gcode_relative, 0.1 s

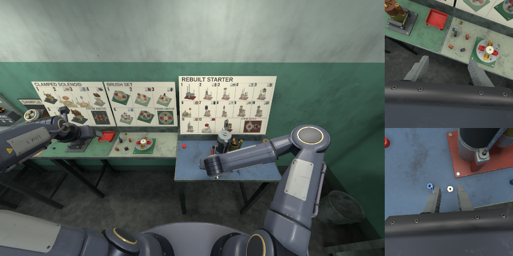R 448 -96 74, 52 -6 -85, -12 -99 0, 30. L 482 473 259, 56 14 -82, 26 -97 0, 76. Base. Head 0 45. Camera 54 1 749, 71 0 -71, 0 -100 0

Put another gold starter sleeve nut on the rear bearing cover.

T1 G91 G1 X-0.4 Y0.3 Z-6.0
